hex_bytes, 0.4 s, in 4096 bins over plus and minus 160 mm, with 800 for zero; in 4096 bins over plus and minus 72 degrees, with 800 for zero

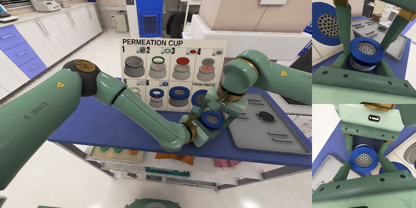R 220 354 247, -1 100 0, -78 0 62, 80. L 216 393 245, 81 37 45, 48 -1 -87, 78. Base. Camera 1308, 0 74 67, 100 0 0

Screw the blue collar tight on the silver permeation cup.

8057FD80380580BCF95BD8008008008008008005F7800800800
